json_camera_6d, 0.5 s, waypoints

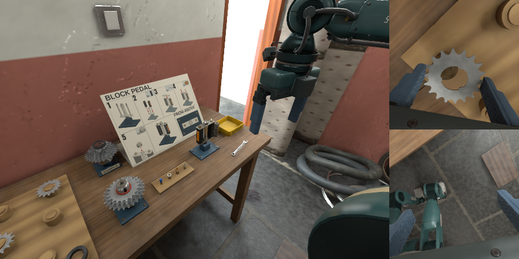R 187 -17 390, 0 83 56, 91 -23 34, 110. L -649 248 399, 0 82 57, 98 11 -15, 73. Base. Camera 509, 0 -83 -56
{"right": {"position": [0.187, -0.017, 0.390], "rotation": [-0.414, -0.512, 0.753, 0.910, -0.233, 0.342], "gripper": 0.110}, "left": {"position": [-0.649, 0.248, 0.399], "rotation": [0.191, -0.556, 0.809, 0.982, 0.112, -0.155], "gripper": 0.073}, "base": [0.000, 0.000, 0.000]}

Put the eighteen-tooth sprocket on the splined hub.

{"right": {"position": [0.187, -0.017, 0.390], "rotation": [-0.414, -0.512, 0.753, 0.910, -0.233, 0.342], "gripper": 0.110}, "left": {"position": [-0.467, 0.187, 0.416], "rotation": [0.124, -0.564, 0.816, 0.992, 0.071, -0.102], "gripper": 0.064}, "base": [0.000, 0.000, 0.000]}
